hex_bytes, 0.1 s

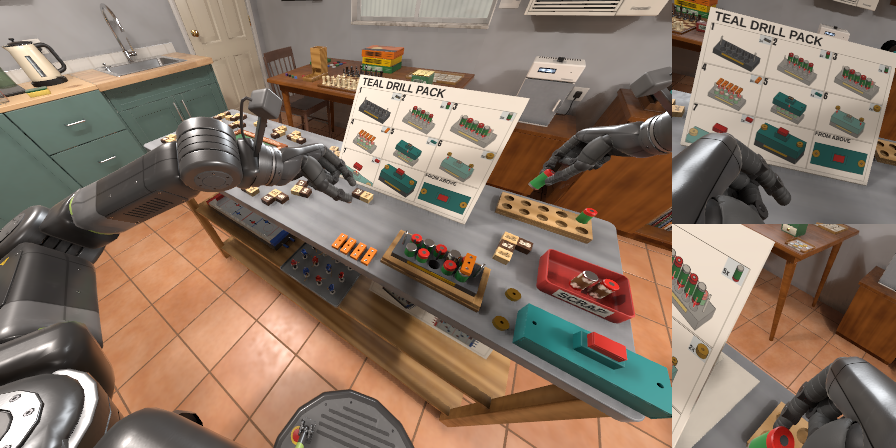R 439 290 397, -36 93 9, 31 2 95, 7, tips 15 31 124, 16 63 125, 6 45 63, -10 43 56, -22 41 51. L 12 255 328, 75 65 -14, -22 3 -98, 17, tips 15 -24 124, 15 -69 125, 6 -43 74, -10 -40 66, -21 -39 60. Base. Head 18 40. Camera 416, -3 73 68, 100 4 0

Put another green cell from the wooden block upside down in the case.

8B872E83A8309A27CFFFF8008008008008008008008008008008008008008008008637F38EB81E9807E4CF5800800800800800800800800800800800800800800800800800800800800
